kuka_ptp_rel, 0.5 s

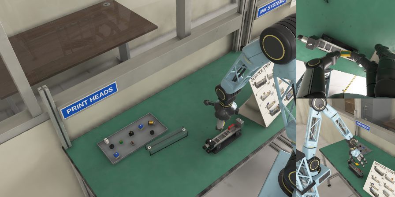R joints 2 17 -23 138 -2 18 61, 469 -212 121, 8 -17 -98, 12 -98 18, 28, tips 0 -27 175, 30 95 176, 0 25 177, -30 95 177. Torso joints 479. Base. Camera 107 789 1279, 47 -56 -68, -81 -57 -8

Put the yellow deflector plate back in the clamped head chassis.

PTP_REL {A1 -0.76, A2 3.17, A3 -6.79, A4 -0.36, A5 4.79, A6 3.15, A7 12.99}
GRIP(13.5)
